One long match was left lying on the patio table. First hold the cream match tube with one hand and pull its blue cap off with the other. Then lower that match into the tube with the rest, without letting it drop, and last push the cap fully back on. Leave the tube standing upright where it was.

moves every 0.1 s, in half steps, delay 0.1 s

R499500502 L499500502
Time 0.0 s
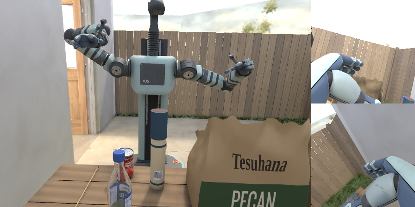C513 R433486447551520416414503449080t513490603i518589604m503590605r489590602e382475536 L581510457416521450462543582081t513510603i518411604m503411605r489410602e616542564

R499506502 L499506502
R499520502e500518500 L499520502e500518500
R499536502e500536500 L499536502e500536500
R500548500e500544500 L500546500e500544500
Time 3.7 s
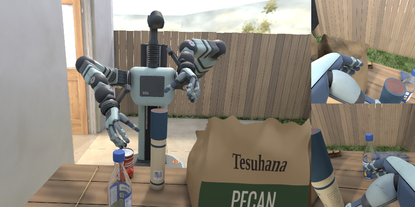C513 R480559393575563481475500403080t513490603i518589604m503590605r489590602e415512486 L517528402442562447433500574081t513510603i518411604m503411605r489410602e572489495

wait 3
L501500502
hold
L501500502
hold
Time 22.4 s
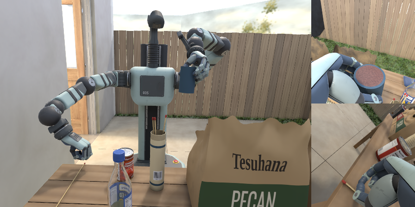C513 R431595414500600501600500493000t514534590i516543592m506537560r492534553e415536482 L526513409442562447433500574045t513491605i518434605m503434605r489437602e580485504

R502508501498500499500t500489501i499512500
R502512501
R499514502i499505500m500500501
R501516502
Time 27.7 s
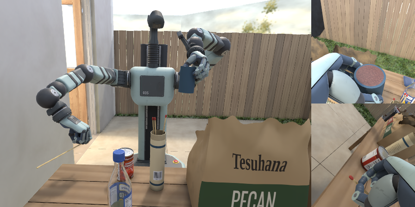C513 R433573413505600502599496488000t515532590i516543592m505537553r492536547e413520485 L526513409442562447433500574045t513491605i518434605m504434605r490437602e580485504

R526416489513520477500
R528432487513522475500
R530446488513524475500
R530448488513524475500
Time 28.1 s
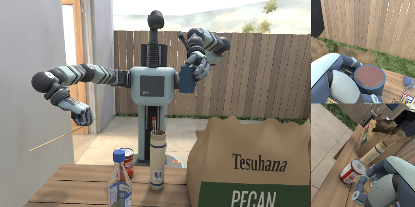C513 R440557410524597509593480471000t515532590i516543592m505537553r492536547e415520484 L526513409442562447433500574045t512491604i518434605m504434605r490437602e580485504

R530448488511524474500
R530450488511524474500
R528450489513524475500
R530450490513522475500
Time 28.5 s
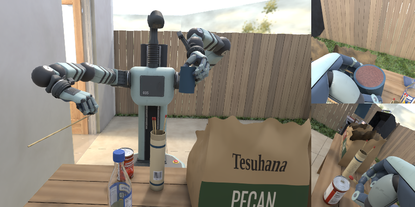C513 R447545407545589513581466452000t515532590i516543592m505537553r492536547e414519484 L526513409442562447433500574045t512491604i518434605m504434605r490437602e580485504

R530450490511524474500 Lt502464490
R530450490511524474500
R528450489512524472500
R530452488514524473500
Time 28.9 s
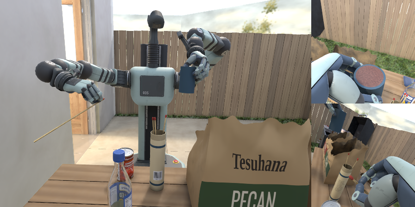C513 R454534404564576511563457435000t515532590i516543592m505537553r492536547e410517487 L526513409442562447433500574045t512491604i518434605m504434605r490437602e580485504

R530452490513524475500
R532450490511524474500
R532450490511524474500
R530452490513524475500e489512503
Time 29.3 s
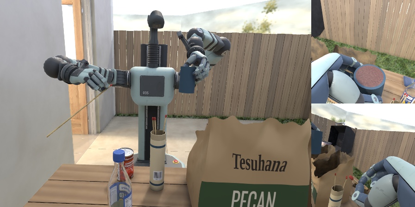C513 R462521401581559504538454420000t515532590i516543592m505537553r492536547e406517489 L526513409442562447433500574045t512491604i518434605m504434605r490437602e580485504

R530452490513522475500
R529452492511522474500
R531450492511524474500
R534450491513524475500 Lt503463490
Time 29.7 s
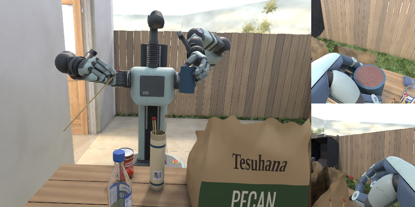C513 R469509398591542494514457411000t515532590i516543592m505537553r492536547e404519489 L526513409442562447433500574045t512491604i518434605m504434605r490437602e580485504

R534452491514524473500
R534452491511524474500
R531450492511524474500
R533450493511524474500
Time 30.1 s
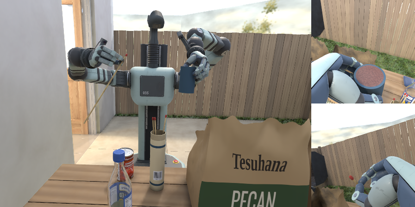C513 R476498395595524480489466407000t515532590i516543592m505537553r492536547e405519489 L526513409442562447433500574045t513491605i518434605m504434605r490437602e580485504

R534452491513524475500
R534450491513524475500
R533448493511524474500e533490486
R533452493511524474500e540490482
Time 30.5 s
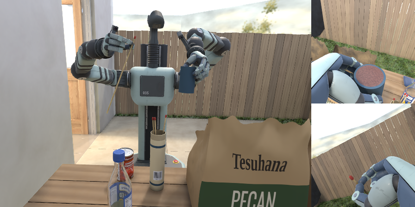C513 R484486393593508465467480408000t515532590i516543592m505537553r492536547e410517486 L526513409442562447433500574045t513491605i518434605m504434605r490437602e580485504

R538454490513524475500
R544454491513524475500t500510495i502489492
R555470495510518480500
R567490498505510489500
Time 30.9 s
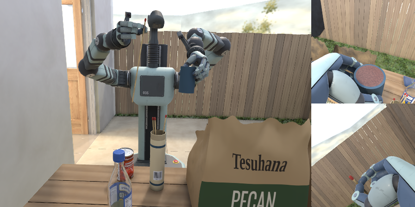C513 R493478390588497453453494412000t515532590i516543592m505537553r492536547e422513483 L526513409442562447433500574045t513491605i518434605m504434605r490437602e580485504

R560502500502506494500
R543506504
R522506504500500500500
R508502502
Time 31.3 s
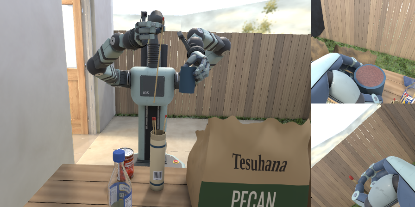C513 R503479390587495450450496413000t515532590i517543592m505537553r492536547e430512482 L526513409442562447433500574045t513491605i518434605m504434605r490437602e580485504

hold
hold
R494506507495500496500
R491516510490500493500
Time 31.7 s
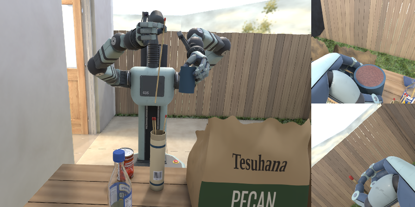C513 R502480391587493451450494413000t515532590i517543592m505537553r492536547e429513482 L527513409442562447433500574045t513491605i518434605m504434605r490437602e580485504

R490532507490500493500
R492546508491500495500
R494558507495500496500e479546494
R497566503
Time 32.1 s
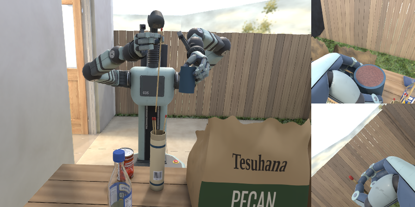C513 R501491392586487451450492414000t515532590i517543592m505537553r492536547e423521481 L526513409442562447433500574045t513491605i518434605m504434605r490437602e580485504

R499570502
R501572502
R501572502
R499576502
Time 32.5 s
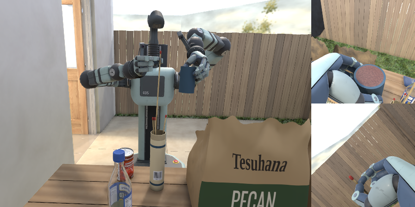C513 R501505392586487451450491414000t515532590i517543592m505537553r492536547e420529481 L526513409442562447433500574045t513491605i518434605m504434605r490437602e580485504

R497588503
R499598504e498558501
R501600502
R501598502
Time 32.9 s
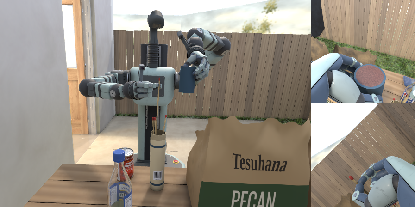C513 R501525392586487451450491414000t515532590i517543592m505537553r492536547e419541481 L526513409442562447433500574045t513491605i518434605m504434605r490437602e580485504

R499582502
R499566502
R501554502
R499544502
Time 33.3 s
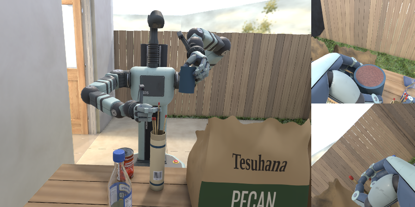C513 R501541391586487451450491414000t515532590i517543592m505537553r492536547e421548482 L526513409442562447433500574045t513491605i518434605m504434605r490437602e580485504

R499534502
R499522502
R501516502
R499512502
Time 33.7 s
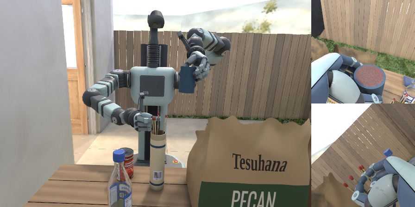C513 R501547392586487451450491414000t515532590i517543592m505537553r492536547e422551482 L526513409442562447433500574045t513491605i518434605m504434605r490437602e580485504

R499508502
hold
hold
hold
Rt500505498i501494496
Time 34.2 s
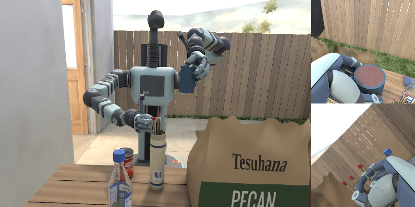C513 R501547392586487451450491414000t515532590i517543592m505537553r492536547e422551482 L526513410442562447433500574045t513491605i518434605m504434605r490437602e580485504

Rt499500500i500499500 Lm500513496r500504500
Rt499499500i499500500
Ri498501500
Rt500498500i500502500 Lr500505499
